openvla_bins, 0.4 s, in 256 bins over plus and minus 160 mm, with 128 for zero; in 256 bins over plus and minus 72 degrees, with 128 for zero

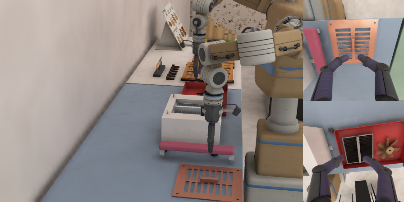R 210 -128 2144, 0 94 34, 33 -32 89, 48, tips 0 -33 146, 0 32 146. L 191 143 1520, 0 94 34, -16 34 -93, 22, tips 0 19 146, 0 -19 146. Base. Camera 1576, 0 -94 -35

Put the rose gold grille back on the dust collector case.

128 128 128 128 128 128 98 128 128 128 128 128 128 127 181 149 128 129 128 45 128 128 128 128 128 128 128 128 128
